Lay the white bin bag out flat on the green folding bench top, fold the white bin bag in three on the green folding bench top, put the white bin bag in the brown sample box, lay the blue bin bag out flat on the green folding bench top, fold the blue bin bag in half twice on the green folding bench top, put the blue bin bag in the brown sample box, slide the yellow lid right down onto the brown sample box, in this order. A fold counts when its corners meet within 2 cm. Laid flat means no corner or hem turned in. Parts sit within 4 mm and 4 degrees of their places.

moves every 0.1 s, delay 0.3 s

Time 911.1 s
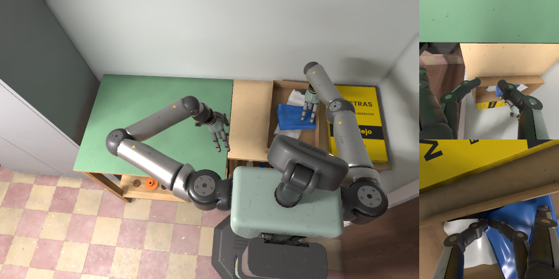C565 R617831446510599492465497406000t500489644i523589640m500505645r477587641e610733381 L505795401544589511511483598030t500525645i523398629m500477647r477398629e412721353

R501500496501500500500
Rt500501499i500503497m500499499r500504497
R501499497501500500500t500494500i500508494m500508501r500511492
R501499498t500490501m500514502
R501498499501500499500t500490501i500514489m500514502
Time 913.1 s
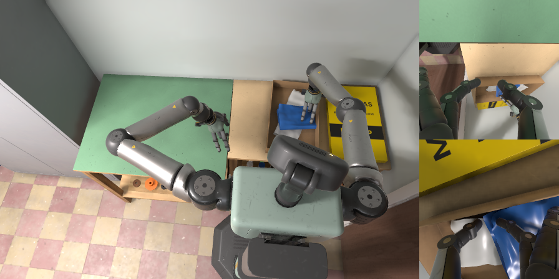C565 R618831449513599500465505406024t500478645i523601631m500520646r477596635e618730380 L505795401544589511511483598030t500525645i523398629m500477647r477398629e412721353

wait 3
R501498498
R501496498
R501493497
R501491497
R501489498
R500488498499500500500
R500486498499499501500
R500483497500498503500t500498500m500502500
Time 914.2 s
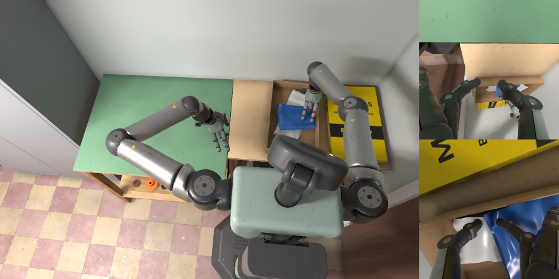C565 R618829449513599500465505406024t500478645i523601631m500520646r477596635e620728380 L505795401544589511511483598030t500525645i523398629m500477647r477398629e412721353

R501479496502497506500t500497500m500503500
R502473496503496509500
R502470496503495511500
R500468496503494511500
R500469496503494511500
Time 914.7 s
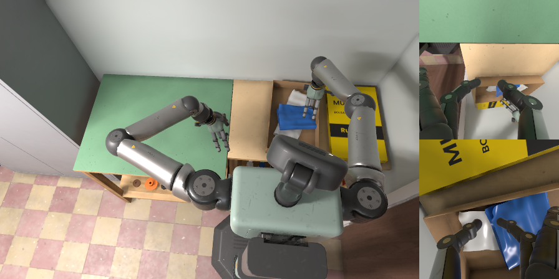C565 R617820449508600501468504405027t500477645i523601631m500522646r477596635e626722379 L504795401544589511511483598030t500525645i523398629m500477647r477398629e412721353

R500473496503495510500
R500481497502496507500
R500488498501498505500
R501494499500499503500
R500498499
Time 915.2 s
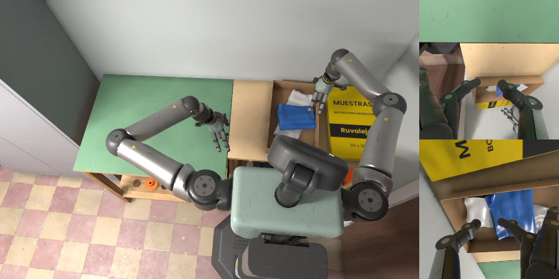C565 R617805448489599507477504403030t500476645i523601631m500523647r477596635e643713372 L505795401544589511511483598030t500525645i523398629m500477647r477398629e412721353

hold
hold
hold
hold
hold
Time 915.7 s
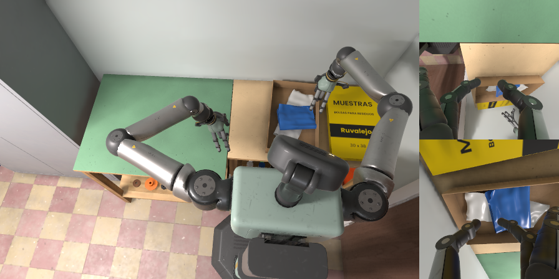C565 R617801448484598507479503402030t500476645i523601631m500523647r477596635e645712371 L505795401544589511511483598030t500525645i523398629m500477647r477398629e412721353

R500500500
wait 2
R501499498
hold
R501501497500501499500t500503500m500497500r500507494
R500504496499501498500t500503499i500501499m500495499r500506495
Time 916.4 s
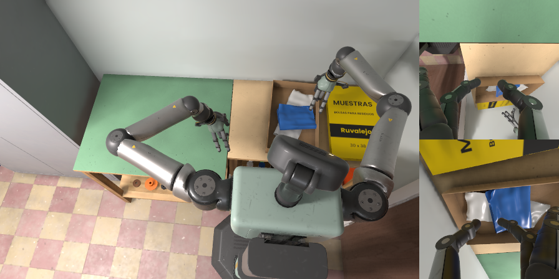C565 R617802448484598507479503402030t500476645i523601631m500523647r477596635e644713372 L505795401544589511511483598030t500525645i523398629m500477647r477398629e412721353

R499510493497502497500t500501500m500499500r500506494
R498516489494504495500t500501500m500499500
R497522486492505493500t500504499i500500499m500495498r500501499
R496525485491505492500t500499500i500502498m500499500r500503497e471508514
R497526485491506492500t500503499i500502498m500495499r500503497e469509514
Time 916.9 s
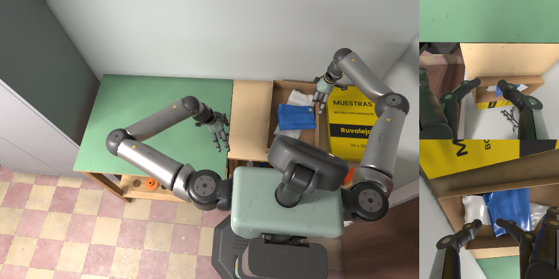C565 R617805446488599504476501403025t500477644i523600631m500520646r477600632e643713372 L505795401544589511511483598030t500525645i523398629m500477647r477398629e412721353

R498523488493505493500t500499501i500503498m500502502r500503498e471512512
R499520490495503495500m500502501
R500518494497502497500i500504496r500504496
R502516497r500503497
R502514499i500502498
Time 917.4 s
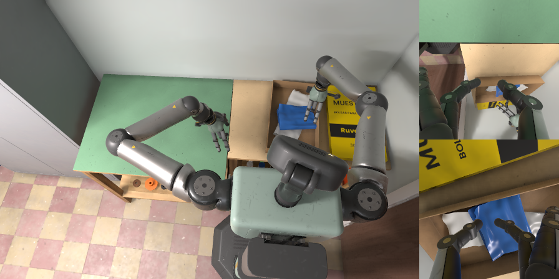C565 R616818439501599489467490406021t500479644i523600632m500518646r477599632e631718378 L505795401544589511511483598030t500525645i523398629m500477647r477398629e412721353

R502513499
R501510500
R501507501
R502504502
R502503502
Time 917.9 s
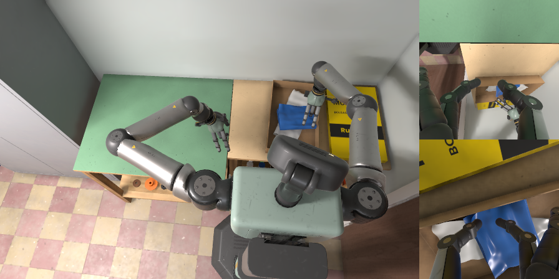C565 R616827438503599487465489407024t500478645i523603629m500520647r477602629e625725379 L505795401544589511511483598030t500525645i523398629m500477647r477398629e412721353

R502502502
R503501502
R502500502
R502500502
R503500501
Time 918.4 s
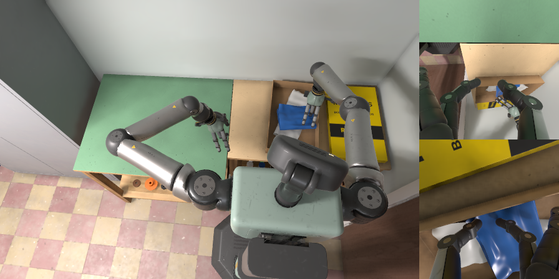C565 R617829441503599487465489407024t500478645i523603629m500520647r477602629e621728380 L505795401544589511511483598030t500525645i523398629m500477647r477398629e412721353

R502501500
R501502500
R501502500
R501501499
R501501499
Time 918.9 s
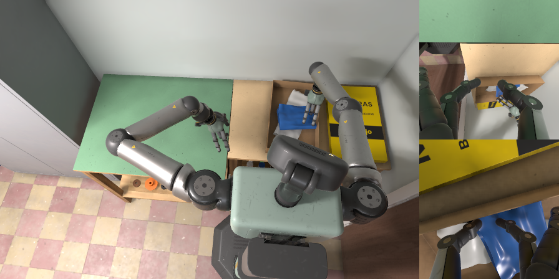C565 R618830443503599487465489407024t500478645i523603629m500520647r477602629e615731381 L505795401544589511511483598030t500525645i523398629m500477647r477398629e412721353

R501502498
R501502498
R501502498
R501501498
R501500498
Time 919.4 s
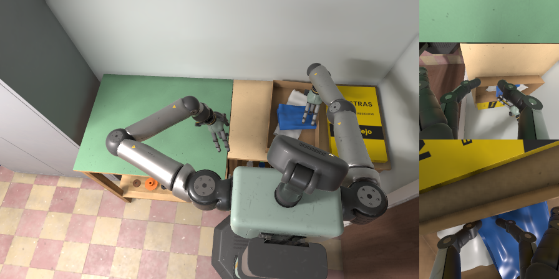C565 R618832444503599488466489407024t500478645i523603629m500520647r477602629e611734381 L505795401544589511511483598030t500525645i523398629m500477647r477398629e412721353

hold
R501500497
hold
hold
hold
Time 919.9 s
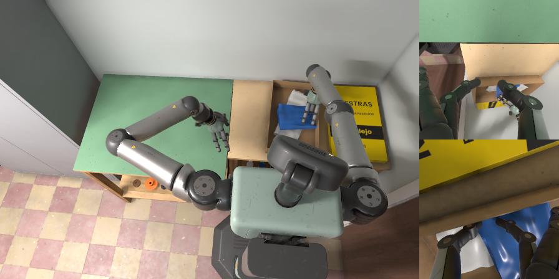C565 R618832445503599488465489407023t500479645i523603629m500520647r477602629e610735381 L505795401544589511511483598030t500525645i523398629m500477647r477398629e412721353

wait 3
R500501497
hold
R500502497
hold
R500503496
Rt500497501
R500503496
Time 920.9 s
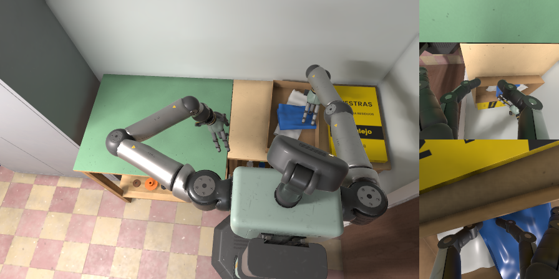C565 R618833445503599488465490407022t500480644i523603629m500520647r477602629e609736381 L505795401544589511511483598030t500525645i523398629m500477647r477398629e412721353

hold
Rt500496501
hold
Rt500495502
hold
Rt500494502
hold
Rt500494502
hold
hold
Rt500493503
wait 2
R501504496t500493502
Rt500493502
hold
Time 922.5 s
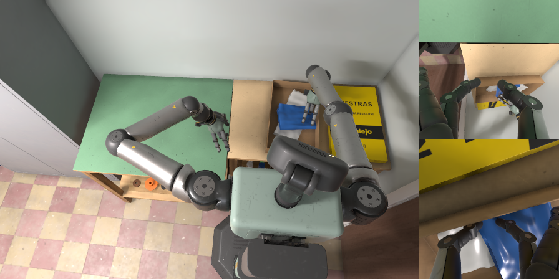C565 R618833445503599488465490407023t500479645i523603629m500520647r477602629e609736381 L505795401544589511511483598030t500525645i523398629m500477647r477398629e412721354

Rt500492502
hold
hold
hold
Rt500492502
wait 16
Rt500494502
hold
Rt500495502
hold
hold
hold
R500503494t500496502
hold
R500501495
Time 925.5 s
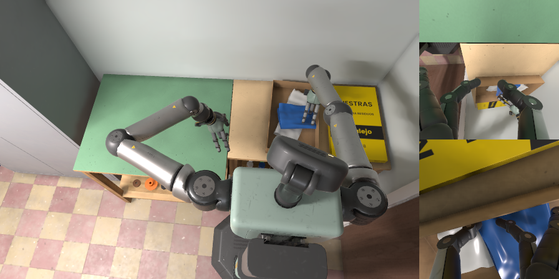C565 R618833445503599489465490407024t500478645i523603629m500520647r477602629e609736381 L505795401544589511511483598030t500525645i523398629m500477647r477398629e412721354

R500499495
R500496495t500497501
R500493495t500498501
R500489495501499500500t500501500
R499485495502499501500t500503499
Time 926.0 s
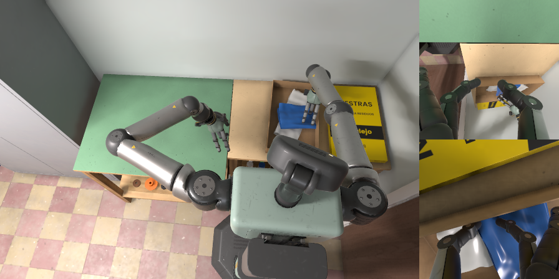C565 R618832445503599488465490407026t500476646i523603629m500520647r477602629e609736381 L505795401544589511511483598030t500525645i523398629m500477647r477398629e412721354

R500481496502499502500e523479499
R501479497503498502500m500501500
R500476498504497503500t500499499m500503500
R500473500505496505500m500503500
R500468502506496507500
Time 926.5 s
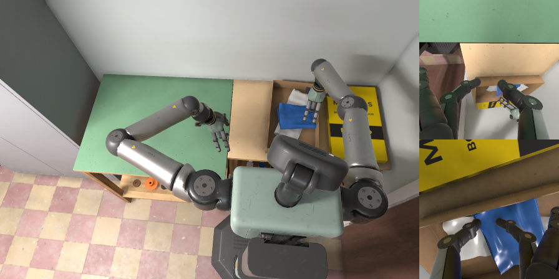C565 R618825445502600491467492406025t500477646i523603629m500520647r477602629e618727381 L505795401544589511511483598030t500525645i523398629m500477647r477398629e412721353

R501466503507496508500
R501469503507495508500
R500473502506496507500
R500480502504497505500
R500488501503498503500
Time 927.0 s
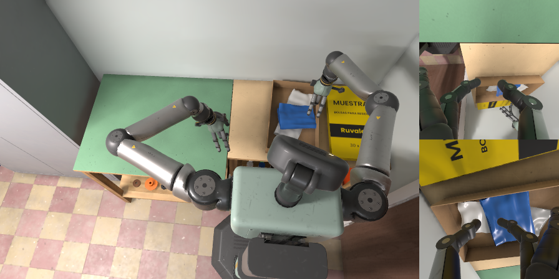C565 R617809447491600502475499403029t500476645i523603629m500523647r477602629e637715375 L505795401544589511511483598030t500525645i523398629m500477647r477398629e412721353

R500495500
R501498498500500501500
R501499498
hold
hold
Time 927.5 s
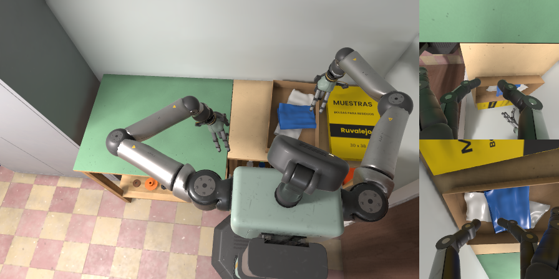C565 R617802448484598507479504402029t500476645i523603629m500523647r477602629e644710371 L505795401544589511511483598030t500525645i523398629m500477647r477398629e412721353

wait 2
Lt500502501i500501501m500498500r500501501
Lt500513504i500507506m500487503r500507506
Lt500527505i500517512m500472504r500517512
Lt500540501i500524515m500457500r500523514
Lt500538497i500522512m500465497r500522512
Lm500477496
Lt500515496m500488497
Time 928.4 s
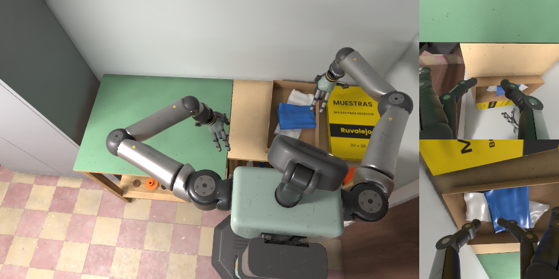C565 R617802448484598507479503402029t500476645i523603629m500523647r477602629e644710371 L505795401544589511511483598053t500535649i523404634m500465650r477404635e412721353

Lt500510497
Lt500506498
Lt500503499
Rt500498501i500499501m500502501r500499501
Rt500487504i500493506m500513503r500493506
